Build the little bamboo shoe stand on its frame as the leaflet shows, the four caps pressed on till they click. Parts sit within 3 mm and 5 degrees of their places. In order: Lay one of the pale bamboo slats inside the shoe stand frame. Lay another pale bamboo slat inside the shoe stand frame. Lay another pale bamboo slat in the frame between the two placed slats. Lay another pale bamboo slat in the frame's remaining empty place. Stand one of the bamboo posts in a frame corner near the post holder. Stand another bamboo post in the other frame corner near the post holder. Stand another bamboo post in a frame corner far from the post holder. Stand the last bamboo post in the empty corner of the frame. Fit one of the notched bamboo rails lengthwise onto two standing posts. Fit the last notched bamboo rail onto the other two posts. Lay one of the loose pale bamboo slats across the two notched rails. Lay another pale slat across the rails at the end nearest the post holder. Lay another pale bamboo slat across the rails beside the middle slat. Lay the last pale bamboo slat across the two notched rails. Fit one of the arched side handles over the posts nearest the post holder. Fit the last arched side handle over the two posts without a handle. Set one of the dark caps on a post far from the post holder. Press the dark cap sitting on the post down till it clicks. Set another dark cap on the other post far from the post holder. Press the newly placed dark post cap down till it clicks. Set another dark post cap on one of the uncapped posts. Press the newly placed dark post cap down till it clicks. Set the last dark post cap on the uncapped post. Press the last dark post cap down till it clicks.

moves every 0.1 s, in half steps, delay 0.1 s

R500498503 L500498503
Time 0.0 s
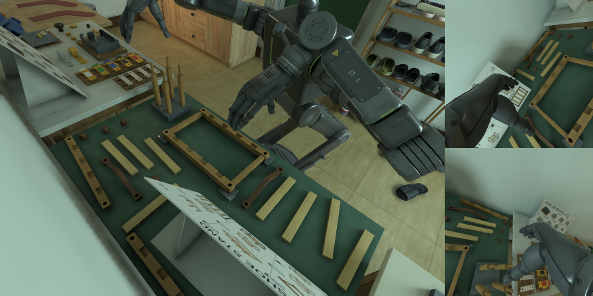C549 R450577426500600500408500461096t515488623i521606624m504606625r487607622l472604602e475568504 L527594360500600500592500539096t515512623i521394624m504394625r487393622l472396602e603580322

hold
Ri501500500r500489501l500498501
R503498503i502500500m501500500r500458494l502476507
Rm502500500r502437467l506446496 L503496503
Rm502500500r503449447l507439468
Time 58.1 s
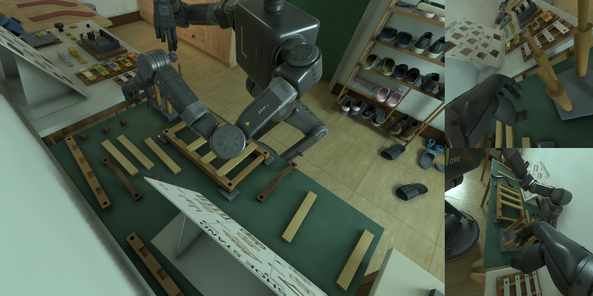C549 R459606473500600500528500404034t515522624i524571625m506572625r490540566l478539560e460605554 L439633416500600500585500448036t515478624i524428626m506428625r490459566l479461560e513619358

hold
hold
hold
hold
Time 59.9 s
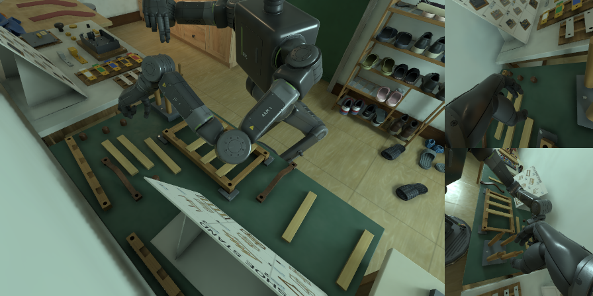C549 R457591453500600500528500404034t515522624i524571625m506572625r490540566l478539560e447598530 L437635399500600500600500500036t515478624i524428626m506428625r490459566l479461560e517621355

R507580498 L495512461499460502500
R507570501 L497514462500460500500
R506550499 L497518465500460500500
R504532501 L497518465500460500500
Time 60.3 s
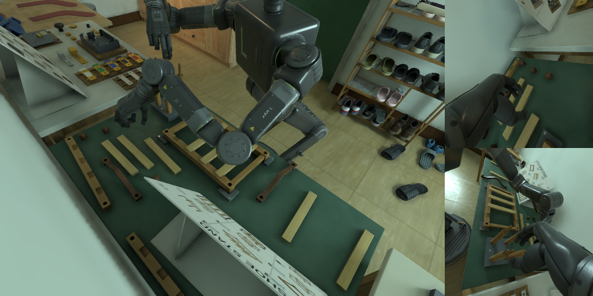C549 R457606453500600500528500404034t515522624i524571625m506572625r490540566l478539560e450607535 L436638392500600501596500528036t515478624i524428626m506428625r490459566l479461560e518623356

L497520465500460500500
L497522465500460500500
R503498500 L499522466498460499500
L499520469498462499500
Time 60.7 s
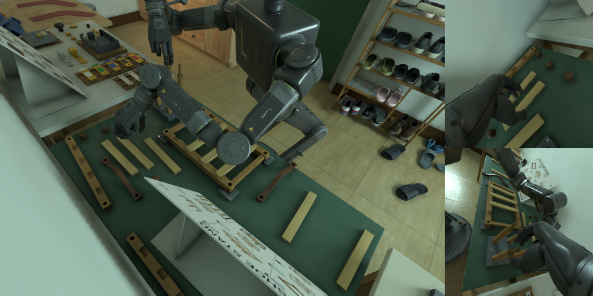C549 R458609453500600500528500404034t515522624i524571625m506572625r490540566l478539560e451608536 L435643385500600501584500554036t515478624i524428626m506428625r490459566l479461560e518625358

L500518474500468500500
L500514480500474500500
L502510484499482502500
L500504490499488502500
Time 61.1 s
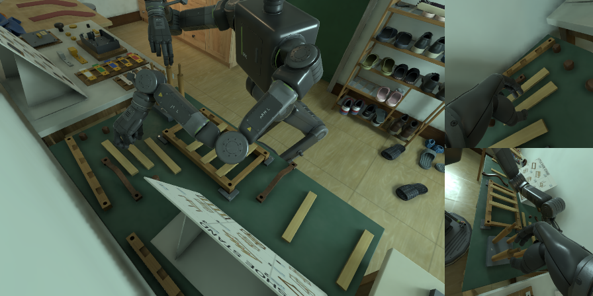C549 R458609453500600500528500404034t515522624i524571625m506572625r490540566l478539560e451608536 L435646380500600501571499571036t515478624i524428626m506428625r490459566l479461560e517626360

hold
hold
L503498500
Le498494496
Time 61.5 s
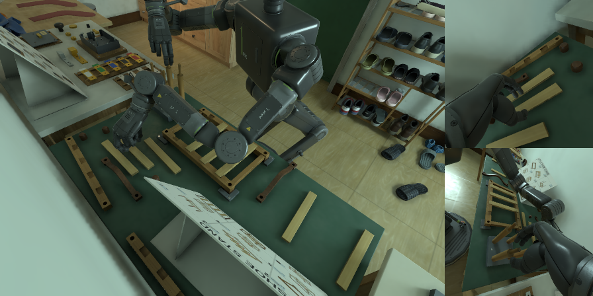C549 R458609453500600500528500404034t515522624i524571625m506572625r490540566l478539560e451608536 L435647379500600500568500573036t515478624i524428626m506428625r490459566l479461560e517626360

L503498500
L503496500500500500500
hold
L503504500
L503514500
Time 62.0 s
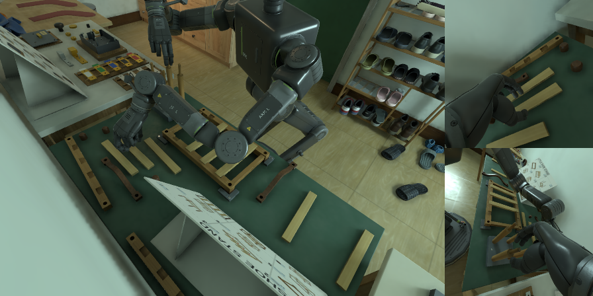C549 R458609453500600500528500404034t515522624i524571625m506572625r490540566l478539560e451608536 L435647379500600500568500573036t515478624i524428626m506428625r490459566l479461560e517625359

L503526500
L501530498
L501530498
L503524500
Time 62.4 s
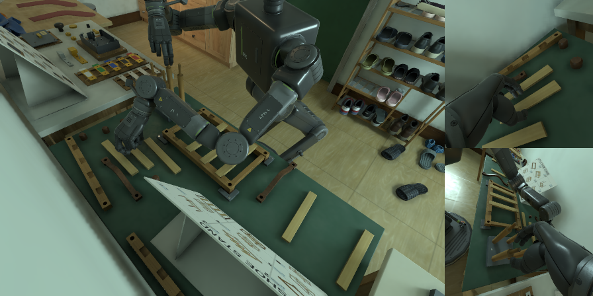C549 R458609453500600500528500404034t515522624i524571625m506572625r490540566l478539560e451608536 L435652379500600500568500573036t515478624i524428626m506428625r490459566l479461560e518628360

L502514501t500496500i500506500m500505500
L502508501
Lt500496500i500506500m500505500
Lt500496500i499506500m500505500
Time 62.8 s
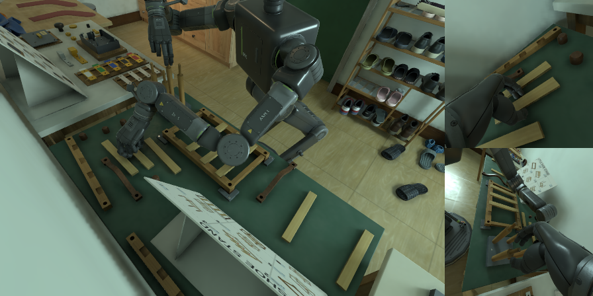C549 R458609453500600500528500404034t515522624i524571625m506572625r490540566l478539560e451608536 L435656379500600500568500573028t515475624i524433626m506432625r490459566l479461560e519629360

Li499506500m500505500
Lt500501500m500505500
Lt500497499i500503499m500501499
Lt501492498i500503498m500501498r500500498l500500498
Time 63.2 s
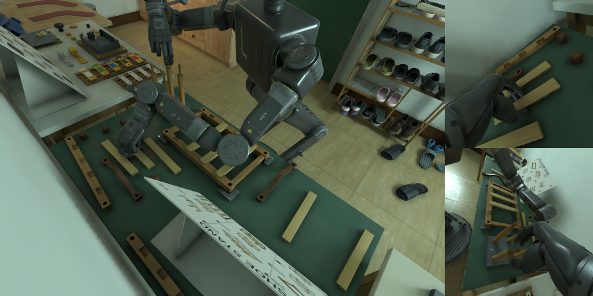C549 R458609453500600500528500404034t515522624i524571625m506572625r490540566l478539560e451608536 L435656379500600500568500573024t515475624i524437626m506437626r490459566l479461560e519629360

Lt501487497i500504498m500502498r500500497
Lt501489498l501500497
Li499505499m500504499r500500497
Lr500500497l501499497
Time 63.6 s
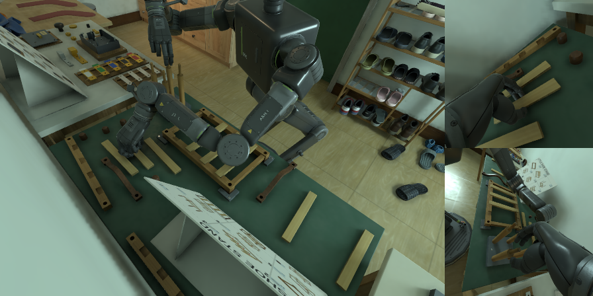C549 R458609453500600500528500404034t515522624i524571625m506572625r490540566l478539560e451608536 L435656379500600500568500573022t515473624i524436625m506435625r490459563l479461557e519629360

hold
L501496498r500500497l500500498
L501488498l500500498
L503480500500502500500r500500497l500500498
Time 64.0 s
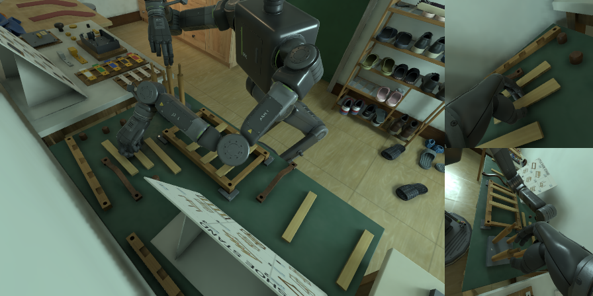C549 R458609453500600500528500404034t515522624i524571625m506572625r490540566l478539560e451608536 L435655379500600500568500573022t515473624i524436626m506435625r490460560l479460554e519629360

L506474502501506498500
L510472503500514497500i499506498r500499498l500499498
L521470509501524496500
L530470516504532495500
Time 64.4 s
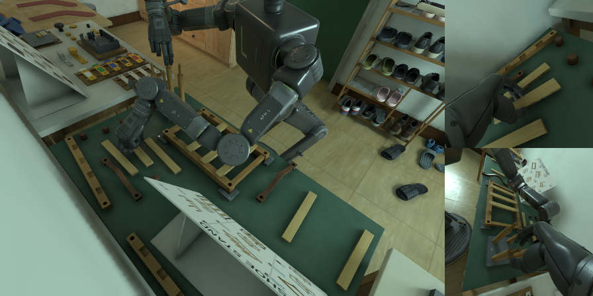C549 R458609453500600500528500404034t515522624i524571625m506572625r490540566l478539560e451608536 L437650380502600500575498566022t515473624i524437625m506436625r491459557l479459552e519627358

L537472521504536495500t502491498r499499499l500499499
L541476522504538495500e522490472
L544476525502540494500
L544478525503540492500i499505499r500499499
